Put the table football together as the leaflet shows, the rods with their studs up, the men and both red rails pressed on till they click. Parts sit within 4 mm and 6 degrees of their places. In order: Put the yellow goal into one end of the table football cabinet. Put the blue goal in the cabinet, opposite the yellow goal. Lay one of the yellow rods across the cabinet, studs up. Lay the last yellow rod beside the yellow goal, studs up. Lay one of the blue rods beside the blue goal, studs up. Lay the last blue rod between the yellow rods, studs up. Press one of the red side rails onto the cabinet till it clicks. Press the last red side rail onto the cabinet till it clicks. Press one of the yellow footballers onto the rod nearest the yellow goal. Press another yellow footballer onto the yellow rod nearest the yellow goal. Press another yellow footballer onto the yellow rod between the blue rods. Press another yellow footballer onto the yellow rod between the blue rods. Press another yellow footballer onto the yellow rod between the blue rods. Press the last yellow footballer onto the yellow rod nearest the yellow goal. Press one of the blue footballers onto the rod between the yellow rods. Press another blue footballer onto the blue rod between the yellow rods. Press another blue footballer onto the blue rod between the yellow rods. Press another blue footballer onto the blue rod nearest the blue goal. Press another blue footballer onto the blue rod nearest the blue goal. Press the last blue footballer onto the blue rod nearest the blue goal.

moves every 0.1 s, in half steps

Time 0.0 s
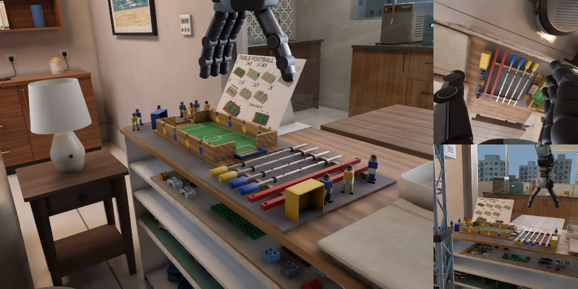C519 R511524431501600500425501566152t500408676i530590678m500590678r470590678e437363417

R498500500
B502500495
B510500482
R497502494 B521499465
B531499451
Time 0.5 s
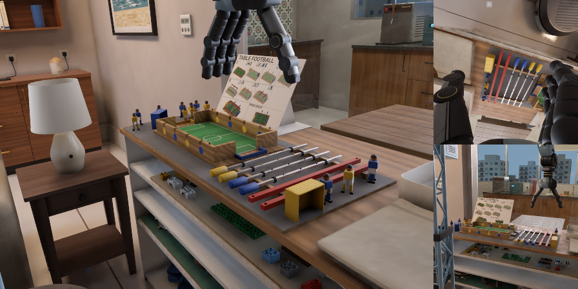C519 R512524422501600499430501571152t500408676i530590678m500590678r470590678e437363415

B538498443
R498502498 B542498438
B543498437
B540498441
B534498449
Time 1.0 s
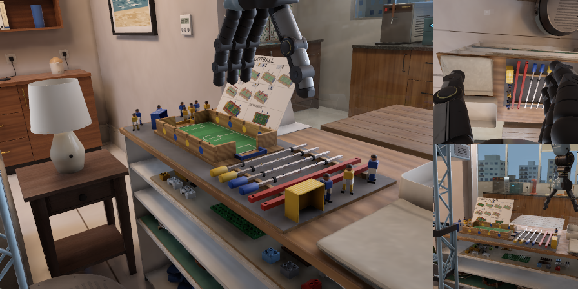C519 R515524397500600500447501585152t500408676i530590678m500590678r470590678e439363405

B525499463
B514499479
R496498501
R499500502
R498500500
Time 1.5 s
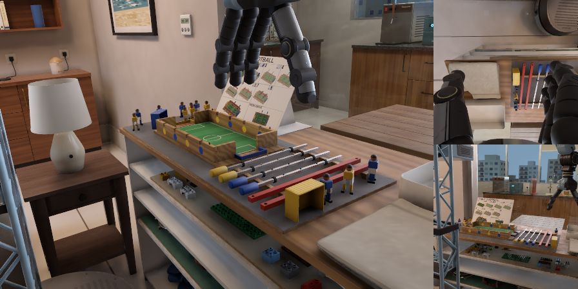C519 R514524391501600500452501588152t500408676i530590678m500590678r470590678e440363403

hold
hold
hold
R496500501 B500500500
R498500500
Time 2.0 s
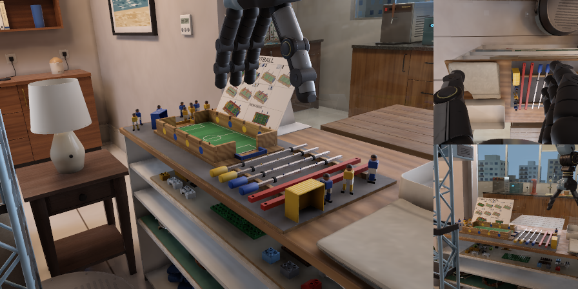C519 R514524391501600500452501588152t500408676i530590678m500590678r470590678e440363403

hold
Re523516519
Re521518519
Re519520518
R498498499e517518518
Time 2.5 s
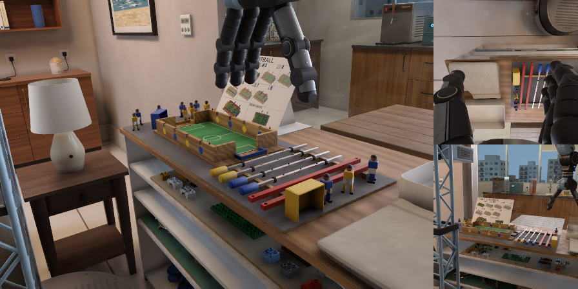C519 R514524391501600499452501588152t500408676i530590678m500590678r470590678e439363403

Re517522518
Re516522521
Re516524521
Re514526521
Re513528519
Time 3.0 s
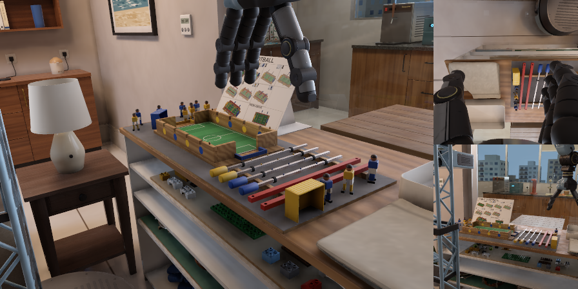C519 R514524391501600499452501588152t500408676i530590678m500590678r470590678e436366405

R498500499e513528519
Re513528519
Re514528521
Re514530521
Re513532519
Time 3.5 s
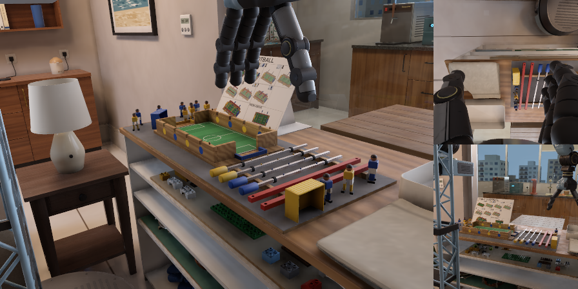C519 R514524391501600499452501588152t500408676i530590678m500590678r470590678e432370406

Re513530519
Re515530519
Re515530519
Re515532519
Re515532519
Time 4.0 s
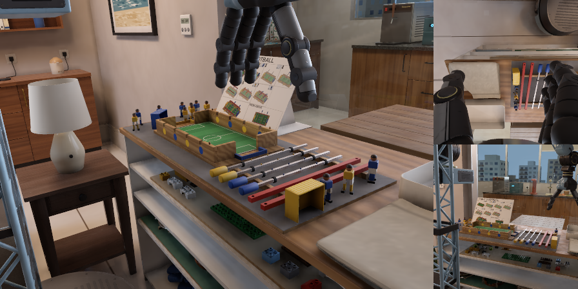C519 R514524391501600499452501588152t500408676i530590678m500590678r470590678e428374408

Re515532519
Re515532519
Re515534519
R498502499e515534519
Re517534518
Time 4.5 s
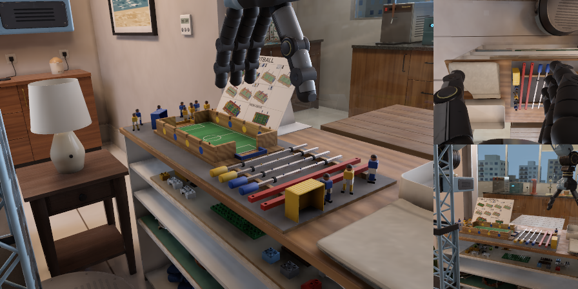C519 R514524391501600499452501588152t500408676i530590678m500590678r470590678e424379411

Re519530516
Re522526515
R498502499
Re527520510
R500504498
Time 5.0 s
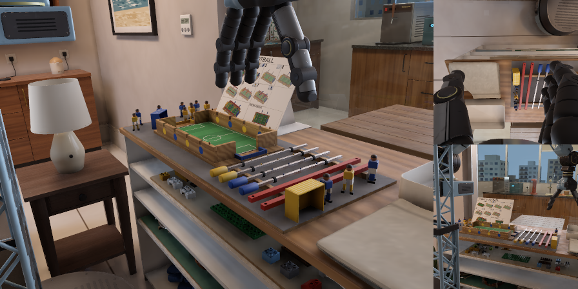C519 R514524391500600499452501588152t500408676i530590678m500590678r470590678e422382412

R498504499
hold
hold
hold
R510502516500508500500t500503500i500497500m500497500r500497500
R525502535500516500500t500507500i500493500m500493500r500493500
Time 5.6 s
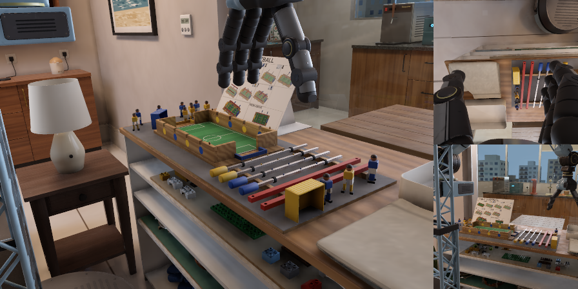C519 R516524393500600500455501590152t500410676i530588678m500588678r470588678e423382413

R541504556500528498500t500509500i500491500m500491500r500491500
R550508568501540498500t500510499i500490499m500490499r500490499
R552516573502550500500t500509499i500490499m500490499r500490499
R551528571502554500500t500508500i500490500m500490500r500490500
R546544565502558500500t500507500i500490500m500490500r500490500
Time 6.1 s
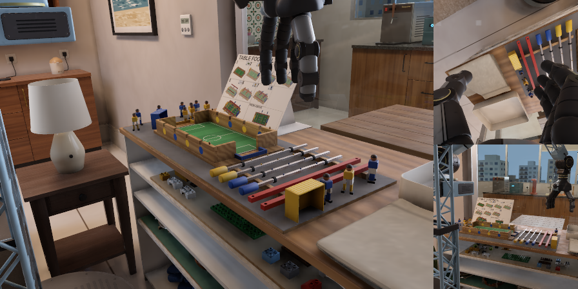C519 R530528411501600501496499600126t500423676i530572678m500572678r470572678e436383424

R539556554501560498500t500507500i500489500m500489500r500489500
R531566542501560498500t500507500i500489500m500489500r500489500
R525574535501562498500t500507499i500489500m500489500r500489500
R517582527502562500500t500508499i500495500m500495500r500495500
R511588518502560500500t500509500i500495500m500495500r500495500
